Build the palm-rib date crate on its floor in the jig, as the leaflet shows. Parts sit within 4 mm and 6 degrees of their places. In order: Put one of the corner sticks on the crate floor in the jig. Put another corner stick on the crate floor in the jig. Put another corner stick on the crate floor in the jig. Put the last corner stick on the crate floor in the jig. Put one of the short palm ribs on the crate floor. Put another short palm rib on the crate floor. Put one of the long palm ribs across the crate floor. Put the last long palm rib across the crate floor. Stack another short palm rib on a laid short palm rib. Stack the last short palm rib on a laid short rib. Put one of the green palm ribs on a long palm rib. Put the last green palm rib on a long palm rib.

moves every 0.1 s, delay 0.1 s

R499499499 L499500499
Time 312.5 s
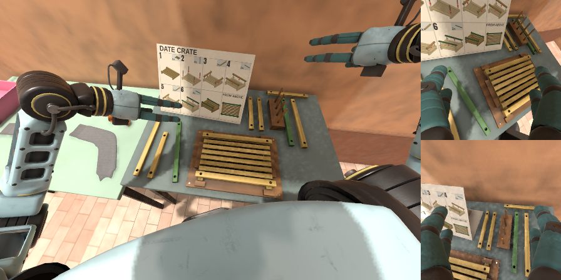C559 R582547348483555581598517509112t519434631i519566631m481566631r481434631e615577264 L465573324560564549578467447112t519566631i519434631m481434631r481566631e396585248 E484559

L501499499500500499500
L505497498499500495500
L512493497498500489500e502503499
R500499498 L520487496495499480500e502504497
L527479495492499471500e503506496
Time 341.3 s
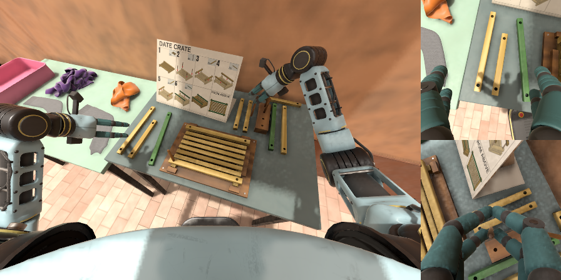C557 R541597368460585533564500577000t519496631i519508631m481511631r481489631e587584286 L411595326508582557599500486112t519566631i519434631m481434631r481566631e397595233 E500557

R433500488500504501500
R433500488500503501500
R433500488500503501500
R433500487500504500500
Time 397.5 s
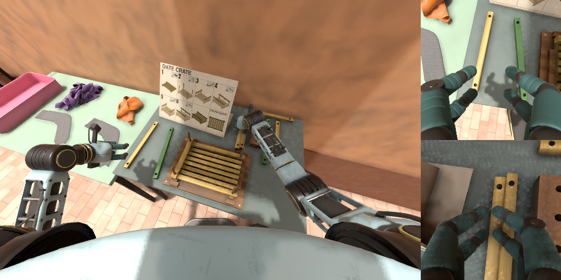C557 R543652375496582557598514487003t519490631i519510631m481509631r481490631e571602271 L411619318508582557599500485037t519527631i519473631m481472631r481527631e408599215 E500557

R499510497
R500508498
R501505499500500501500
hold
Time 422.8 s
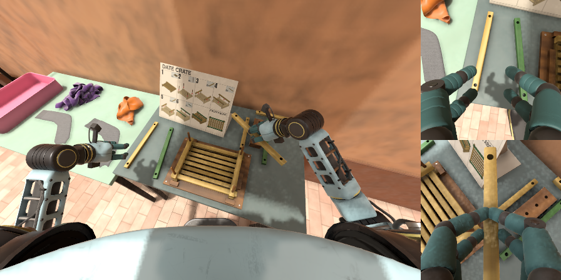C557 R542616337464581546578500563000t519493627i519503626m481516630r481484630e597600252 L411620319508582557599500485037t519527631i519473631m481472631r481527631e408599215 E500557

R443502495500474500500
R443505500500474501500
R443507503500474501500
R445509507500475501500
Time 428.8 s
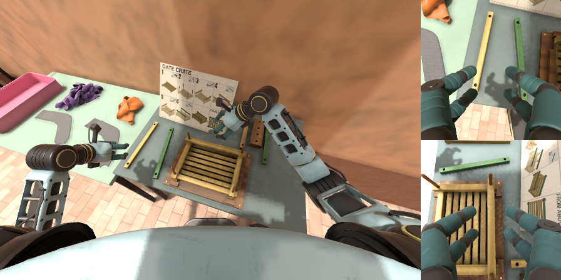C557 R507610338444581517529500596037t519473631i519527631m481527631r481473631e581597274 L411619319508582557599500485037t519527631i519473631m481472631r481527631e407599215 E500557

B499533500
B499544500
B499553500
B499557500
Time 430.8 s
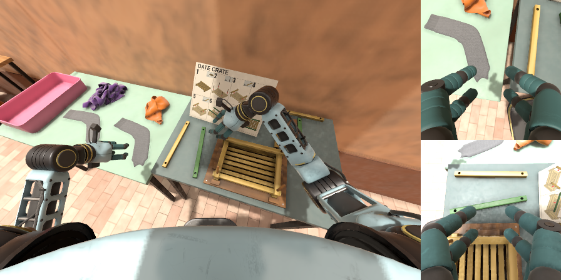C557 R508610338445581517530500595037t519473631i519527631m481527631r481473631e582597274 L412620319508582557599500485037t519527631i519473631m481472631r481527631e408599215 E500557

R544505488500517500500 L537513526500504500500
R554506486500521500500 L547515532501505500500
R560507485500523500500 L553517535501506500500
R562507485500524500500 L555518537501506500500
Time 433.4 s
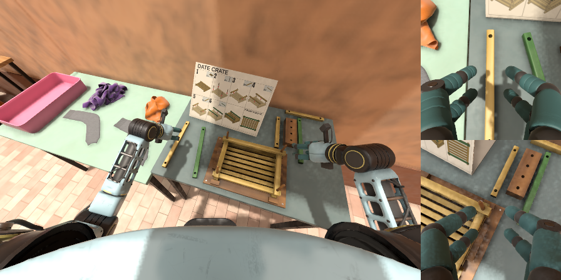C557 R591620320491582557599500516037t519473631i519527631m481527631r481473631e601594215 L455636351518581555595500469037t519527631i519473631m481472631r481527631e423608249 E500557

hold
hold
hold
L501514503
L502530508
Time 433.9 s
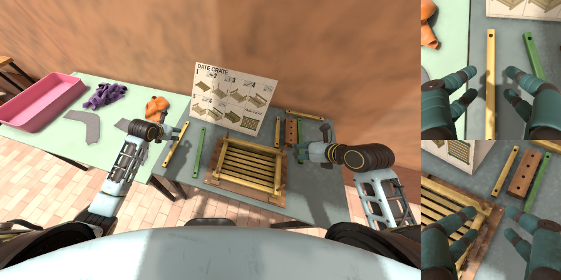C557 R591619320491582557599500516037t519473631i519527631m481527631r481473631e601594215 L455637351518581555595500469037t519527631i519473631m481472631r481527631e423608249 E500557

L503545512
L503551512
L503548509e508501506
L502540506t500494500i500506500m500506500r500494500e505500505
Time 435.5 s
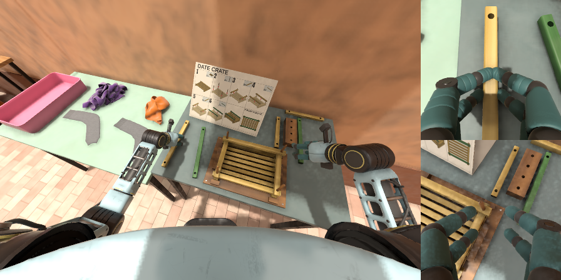C557 R591619320491582557599500516037t519473631i519527631m481527631r481473631e601594215 L457654356518581555595500469000t519507627i519497626m481484630r481515630e426608251 E500557

L498482497
hold
hold
hold
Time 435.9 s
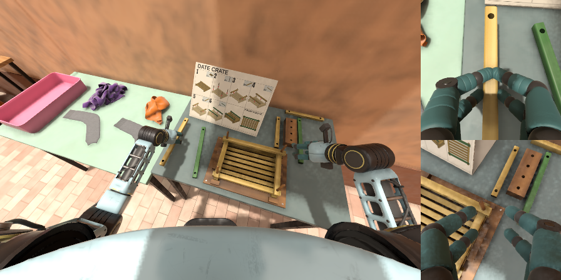C557 R591619320491582557599500516037t519473631i519527631m481527631r481473631e601594215 L456650355518581555595500469000t519507627i519497626m481484630r481515630e426608251 E500557

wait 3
L508490493500505500500
L518480487500511500500
L528468479500517500500
L535461475500521499500
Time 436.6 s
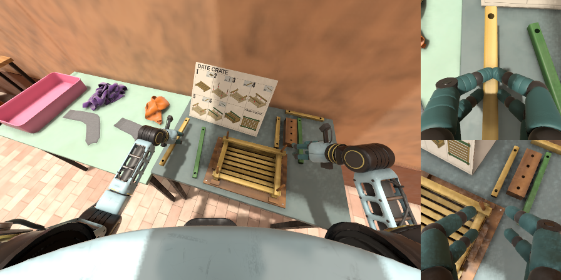C557 R591619320491582557599500516037t519473631i519527631m481527631r481473631e601594215 L459647353521581554593501463000t519507627i519497626m481484630r481515630e425608250 E500557

L539457472500523499500
L541455471500525499500
L541455470500525500500
L542455470500526500500
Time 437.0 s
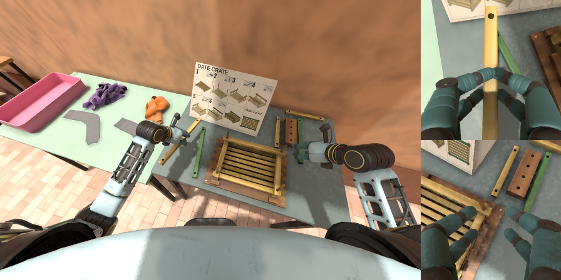C557 R591619320491582557599500516037t519473631i519527631m481527631r481473631e601594215 L472633344534581548581501441000t519507627i519497626m481484630r481515630e422607251 E500557

L541455470499525500500
L542455470499525499500
L543459469499525499500
L545464468500526499500
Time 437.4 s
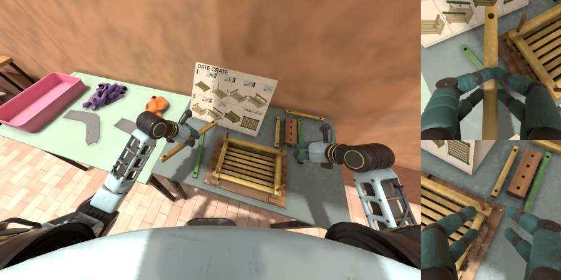C557 R591619320491582557599500516037t519473631i519527631m481527631r481473631e601594215 L486619335545581537562501422000t519507627i519497626m481484630r481515630e424606257 E500557

L547472467500526499500
L549479465500526500500
L551487464500525500500
L553493463500525500500
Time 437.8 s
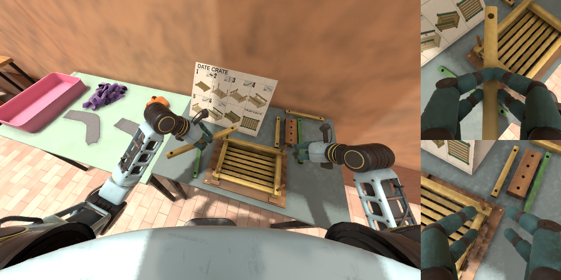C557 R591619320491582557599500516037t519473631i519527631m481527631r481473631e601594215 L501610324553581523538501407000t519507627i519497626m481484630r481515630e429605264 E500557

L554500462499525499500
L554505462499525499500
L553511462499525499500
L552516463500525499500
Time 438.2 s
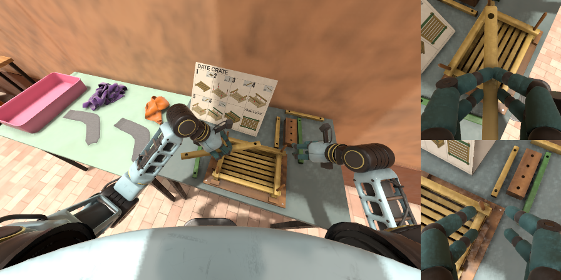C557 R590619320491582557599500516037t519473631i519527631m481527631r481473631e601594215 L519611312557582507511500401000t519507627i519497626m481484630r481515630e438605267 E500557

L550521464500525499500
L548523465500524499500
L541522470500521499500
L533518476500517499500
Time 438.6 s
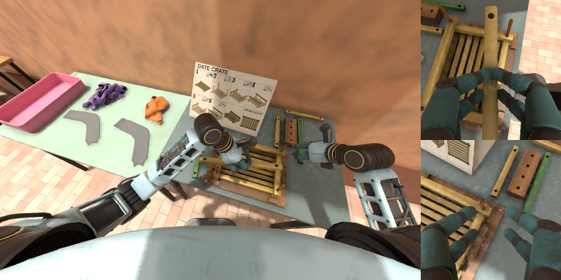C557 R590619320491582557599500516037t519473631i519527631m481527631r481473631e601594215 L535617301557581491484500401000t519507627i519497626m481484630r481515630e446604268 E500557

L520511485
L510505491
L502501496500502500500
hold
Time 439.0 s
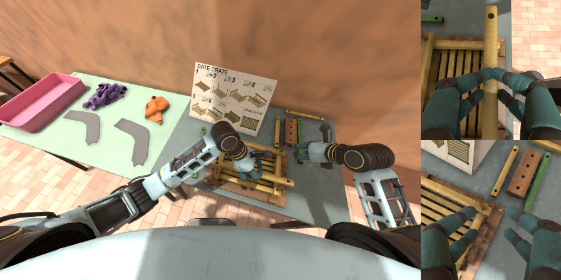C557 R590619320491582557599500516037t519473631i519527631m481527631r481473631e601594215 L542621296556581484473500404000t519507627i519497626m481484630r481515630e449604268 E500557

hold
hold
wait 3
L500503499
L500507498
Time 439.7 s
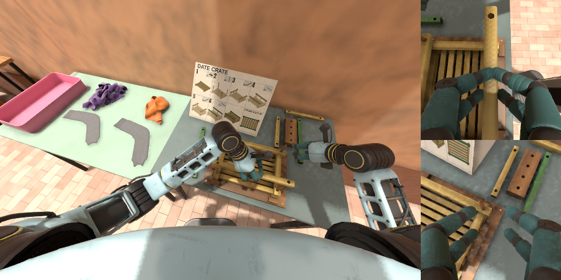C557 R590619320491582557599500516037t519473631i519527631m481527631r481473631e601594215 L542621296556581484472500404000t519507627i519497626m481484630r481515630e450603269 E500557

L500511498
L499513498
L499514499
L499516499
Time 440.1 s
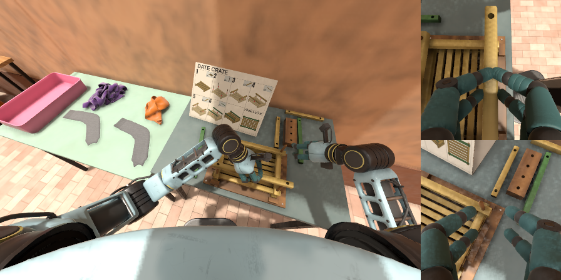C557 R590619320491582557599500516037t519473631i519527631m481527631r481473631e601594215 L543625296556581484472500404000t519507627i519497626m481484630r481515630e449604268 E500557

L499520499
L499525498
L499531497500501500500
L500538497
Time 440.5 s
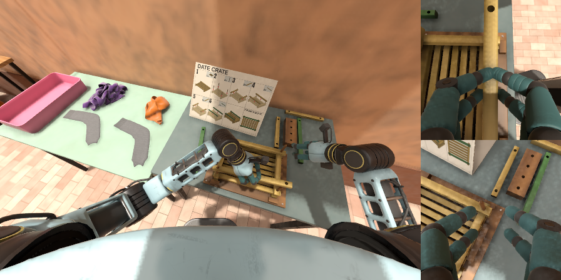C557 R590619320491582557599500516037t519473631i519527631m481527631r481473631e601594215 L543633296556581484472500404000t519507627i519497626m481484630r481515630e449605266 E500557

L500532498
L499525498
R498499499 L499515498
hold
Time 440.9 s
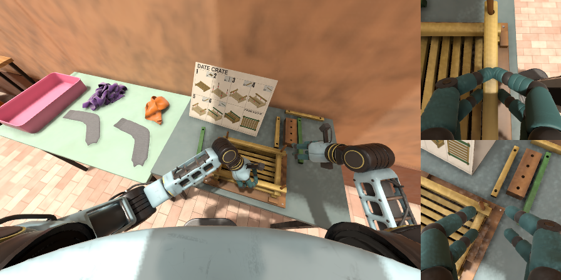C557 R590619320491582557599500516037t519473631i519527631m481527631r481473631e601594215 L543642295556581483471500404000t519507627i519497626m481484630r481515630e448606264 E500557

L499502499
hold
hold
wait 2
Lt500488494i500519488m500533481r500468481
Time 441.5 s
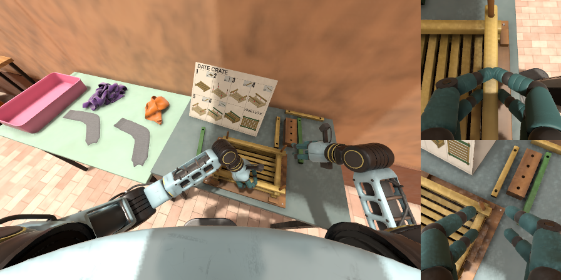C557 R590619320491582557599500516037t519473631i519527631m481527631r481473631e601594215 L543643295556581483471500404000t519507627i519497626m481484630r481515630e448606264 E500557

Lt500497499i500507496m500521490r500479490
Lt500511503i500488503m500502498r500499498
Lt500519504i500477505m500490501r500511501
Li500477505m500489501r500512501
Lt500511502i500484503m500488501r500512501
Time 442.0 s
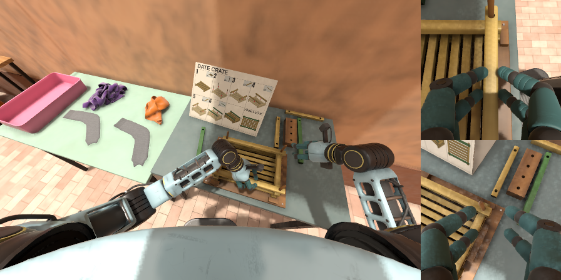C557 R590619320491582557599500516037t519473631i519527631m481527631r481473631e601594215 L543643295556581483471500404027t519523631i519480630m481477631r481522631e448606264 E500557

Lm500495500r500506500
Lm500499500r500501500
L499495499
L499483499
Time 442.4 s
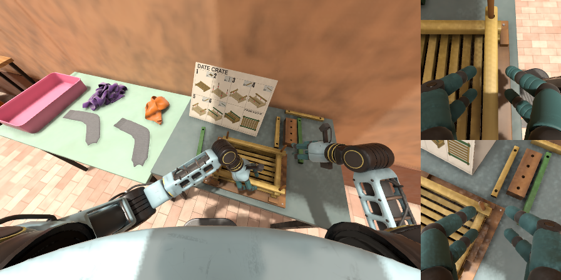C557 R590619320491582557599500516037t519473631i519527631m481527631r481473631e601594215 L543643295556581483471500404038t519527631i519473631m481472631r481528631e448606264 E500557

L500468499
L499452500
L497442500
L492438502
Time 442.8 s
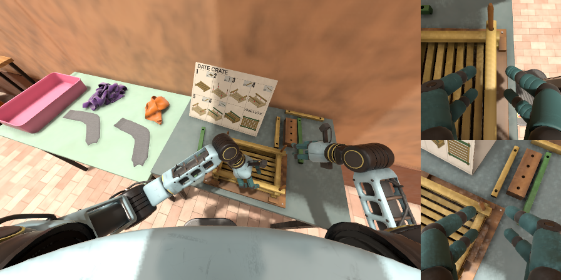C557 R590619320491582557599500516037t519473631i519527631m481527631r481473631e601594215 L543630295556581484471500404038t519527631i519473631m481473631r481527631e448605266 E500557

L487440503
L486449503
L487461502
L492476501
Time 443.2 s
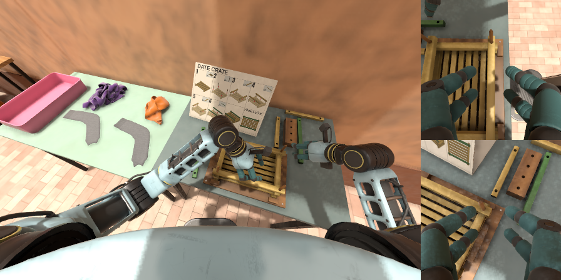C557 R590619320491582557599500516037t519473631i519527631m481527631r481473631e601594215 L539613296556581484471500404038t519527631i519473631m481473631r481527631e449602271 E500557

hold
hold
L499499499
hold
Rt500498500i500503500m500502500r500498500
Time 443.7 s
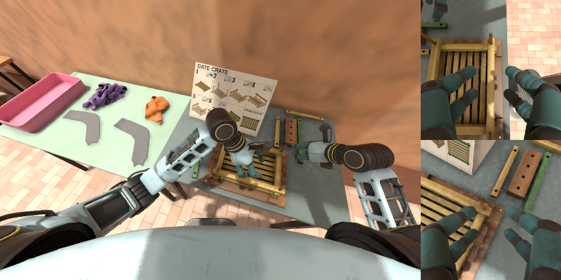C557 R590619320491582557599500516038t519473631i519527631m481527631r481473631e601594215 L538610297556581483471500404038t519527631i519473631m481473631r481527631e449602272 E500557

R498499509500502500500t500486500i500514500m500514500r500486500 L489500502500496500500
R495499523500504500500t500474500i500526500m500526500r500474500 L477501507500491500500
R492499540500508500500 L461503514500485500500
R490499553500510500500 L449504519500480500500
R491500561500512500500 L441505522500477500500
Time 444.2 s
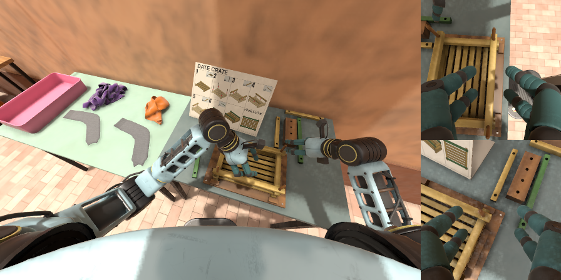C557 R589620328493582557599501511084t519449631i519549632m481549632r481451632e602597227 L531610300557581489482500402038t519527631i519473631m481473631r481527631e441604269 E500557

R493501565500512499500 L438505522500475500500
R496509563501513499500 L438505521500475501500
R499520559501513499500 L438505520500475501500
R501532553501513500500 L437505518500475501500
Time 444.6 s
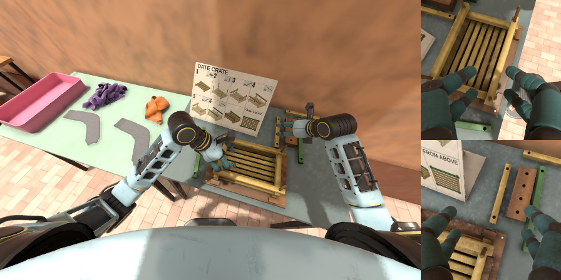C557 R588622349502582557600500497090t519447631i519553631m481553631r481447631e598600248 L511612307558581505509500400038t519527631i519473631m481473631r481527631e428606260 E500557

R501541549501513500500 L436505516500475501500
R501546545501512500500 L435505514500475501500
R501548542501512499500 L435505513500475501500
R501543536501510499500 L435506512500474500500
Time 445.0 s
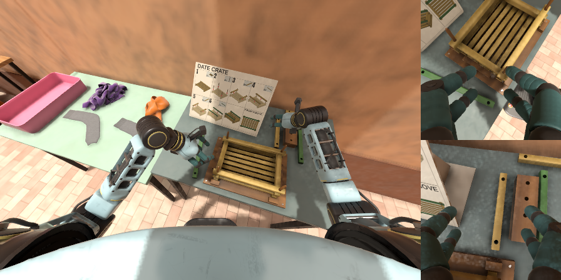C557 R589635365509583556598501483090t519447631i519553631m481553631r481447631e589601261 L491613313555581521536500407038t519527631i519473631m481473631r481527631e416606249 E500557

R501536529501509499500 L434506511500474501500
R500523518 L434505509500474501500
R500513509 L434505508500475501500
L435505506500475501500
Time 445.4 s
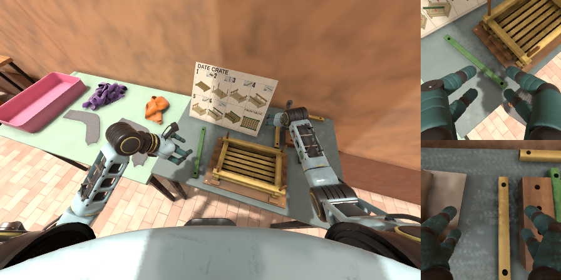C557 R589646375515582555596500474090t519447631i519553631m481553631r481447631e584600268 L470615317547581535561499421038t519527631i519473631m481473631r481527631e408603236 E500557

R500501500 L435505504500475501500
L434505502500474501500
L434505501500474501500
L434505500500474501500
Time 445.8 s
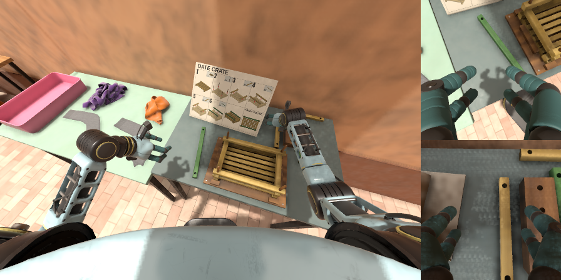C557 R589647375515582555596500473090t519447631i519553631m481553631r481447631e583600268 L449617319535581546580499440038t519527631i519473631m481473631r481527631e406600225 E500557

L434505499500474501500
L434505498499474501500
L435505498499474501500
L442505498499477501500
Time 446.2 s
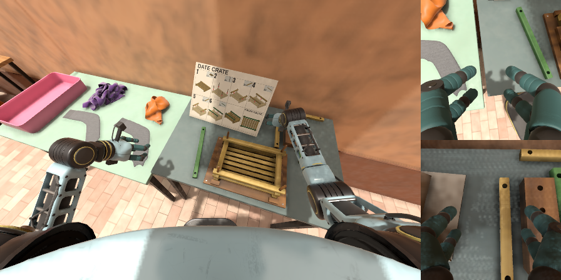C557 R589647376515582555596500473090t519447631i519553631m481553631r481447631e583600268 L427618319521582554594499465038t519527631i519473631m481473631r481527631e408599217 E500557

L452504498500481501500
L467503498500487501500
hold
L493501498500496501500
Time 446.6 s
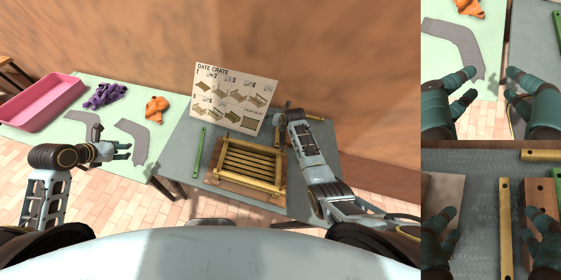C557 R589647376515582555596500473090t519447631i519553631m481553631r481447631e583600268 L412619319510582557599499484038t519527631i519473631m481473631r481527631e409600215 E500557

L498500499
hold
hold
hold
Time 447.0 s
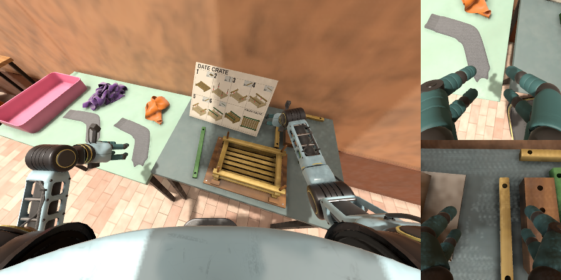C557 R590647376515582555596500473090t519447631i519553631m481553631r481447631e583600268 L411620318508582557599500486038t519527631i519473631m481473631r481527631e409600215 E500557

hold
R501499499
L501499499
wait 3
R501513502
R502526505500501500500
R502535505
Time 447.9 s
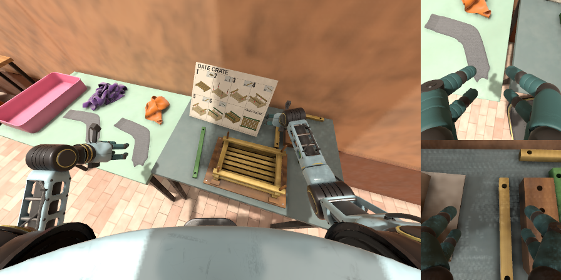C557 R590649376515582555596500473090t519447631i519553631m481553631r481447631e583600270 L411619319508582557599500486038t519527631i519473631m481473631r481527631e409600215 E500557

R501533503t500506500i500495500m500495500r500506500
R500523501t500512500i500489500m500489500r500512500
R500513500t500512500i500489500m500489500r500512500
Rt500512500i500489500m500489500r500512500
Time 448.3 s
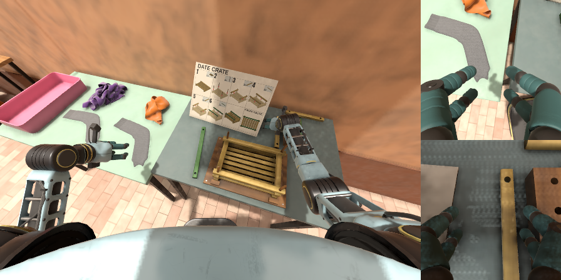C557 R590658377516582555596500472076t519455631i519547631m481547631r481454631e580599272 L411619318508582557599500486038t519527631i519473631m481473631r481527631e409600215 E500557

R500501499t500512500i500489500m500489500r500512500
Rt500512500i500489500m500488500r500512500
Rt500512500i500488500m500488500r500512500
Rt500512500i500488500m500488500r500512500
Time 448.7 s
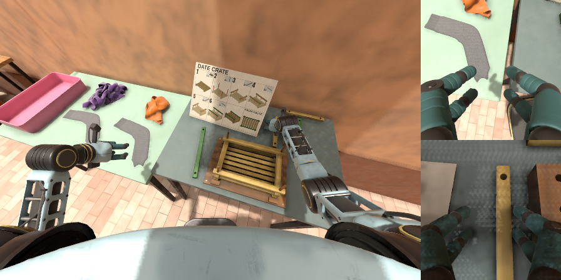C557 R590659378516582555596500472049t519469631i519534632m481535631r481468631e580599272 L411619318508582557599500486038t519527631i519473631m481473631r481527631e409600215 E500557

Rt500512500i500488500m500488500r500512500
Rt500512500i500487500m500487500r500513500
Rt500505500i500487500m500487500r500511500
Rt500505500i500494500m500494500r500506500
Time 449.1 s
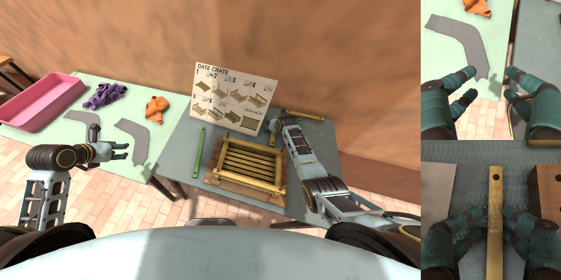C557 R590659378516582555596500472020t519484631i519520632m481521632r481481631e580599272 L411619318508582557599500486038t519527631i519473631m481473631r481527631e409600215 E500557

Ri500494500m500497500r500502500
Rt500506498i500491496m500489496r500510496
R500498499t500512494i500481490m500478490r500521490
R500490498t500515492i500477487m500472486r500527486e506499497
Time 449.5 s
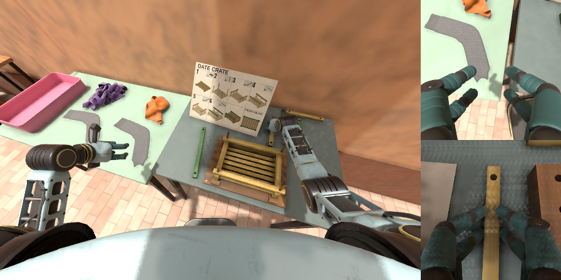C557 R590659378516582555596500472005t519489630i519511630m481518632r481484631e580599272 L411619319508582557599500486038t519527631i519473631m481473631r481527631e409600215 E500557

R500480497t500510495i500485492m500474488r500525488
R499475496i500487493m500474487r500525487
R499475495t500509496i500485492m500472486r500527486
R499482497t500510495r500527485
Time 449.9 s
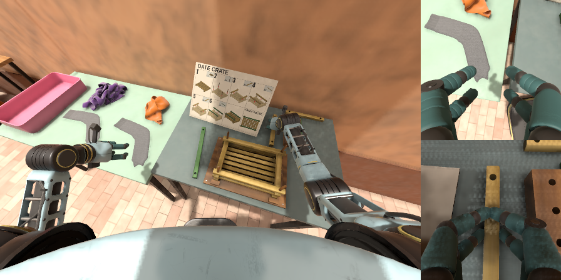C557 R590654377516582555596500473000t519494628i519504627m481517631r481485631e582599270 L411619318508582557599500486038t519527631i519473631m481473631r481527631e409600215 E500557

R500490498
Ri500486492r500527486
Rt500509495m500473486
Rr500526486
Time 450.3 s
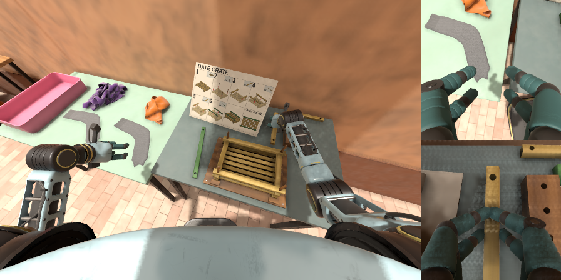C557 R590650376516582555596500472000t519494628i519504627m481517631r481485631e583600270 L411619318508582557599500486038t519527631i519473631m481473631r481527631e409600215 E500557

hold
R499492496m500472486r500527486
R497480492t500510495i500485491m500471485r500528485
R494464486i500484491
R491451481
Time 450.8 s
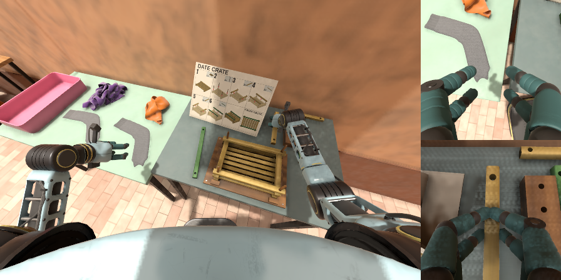C557 R589646374516582555596500472000t519494628i519504627m481517631r481485631e584600267 L411619318508582557599500486038t519527631i519473631m481473631r481527631e409600215 E500557

R488443476e512502486
R485439474i500485491
R479442470500499500500
R471449467
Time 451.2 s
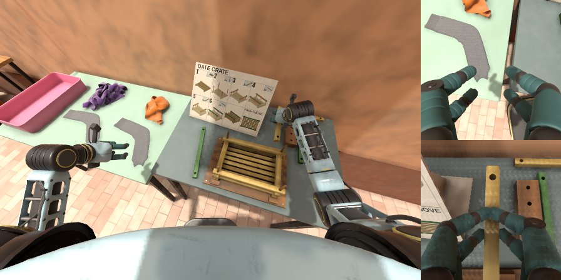C557 R585627367516582555596500473000t519494628i519504627m481517631r481485631e587601263 L411619319508582557599500486038t519527631i519473631m481473631r481527631e409600215 E500557

R462460463
R454472460
R449483459e488509487
R445492459e486510487
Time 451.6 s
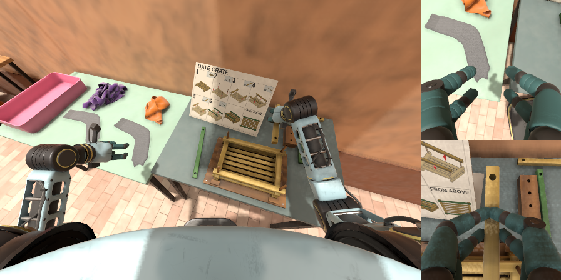C557 R571616355516581556596500473000t519494628i519504627m481517631r481485631e585604258 L411619319508582557599500486038t519527631i519473631m481473631r481527631e409600215 E500557

R444496459e484510487 Le497498500
R443499460499499501500e481510488
R442500459e478510489
R442500459e477509490
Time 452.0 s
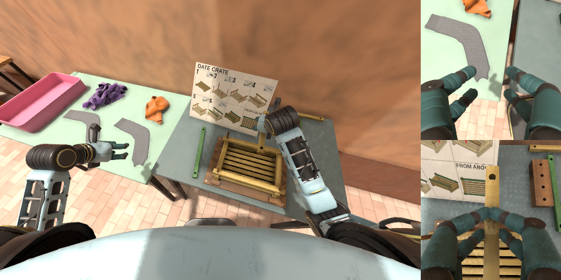C557 R553615342515582556597500474000t519494628i519504627m481517631r481485631e580607254 L411619319508582557599500486038t519527631i519473631m481473631r481527631e409599215 E500557

R442500461e475508492
R441502464e472507495
R439506472e468506500
R438511483e465504505
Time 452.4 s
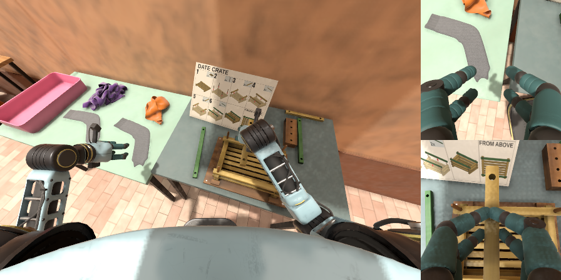C557 R534616330515582556597500474000t519494628i519504627m481517631r481485631e572610252 L411620319508582557599500486038t519527631i519473631m481473631r481527631e409599215 E500557

R443514495
R454514504500499500500
R468511507
R483507505
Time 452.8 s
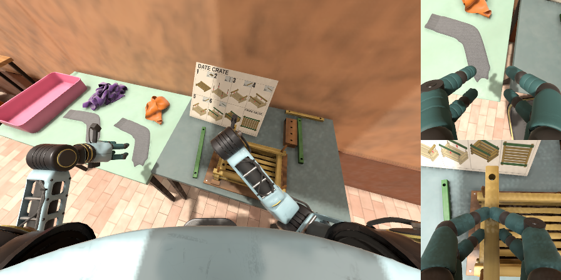C557 R518621330516582555597499474000t519494628i519504627m481517631r481485631e562610254 L412620319508582557599500486038t519527631i519473631m481473631r481527631e409599215 E500557

R494503502500499501500
hold
hold
hold
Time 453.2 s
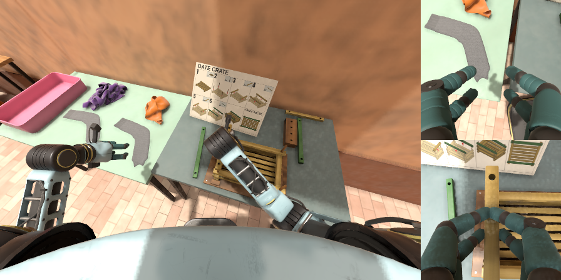C557 R516622331515582555597500475000t519494628i519504627m481517631r481485631e560610255 L411620319508582557599500486038t519527631i519473631m481473631r481527631e409599215 E500557

R501504499
R501508499500501500500
R501512499
R501514499
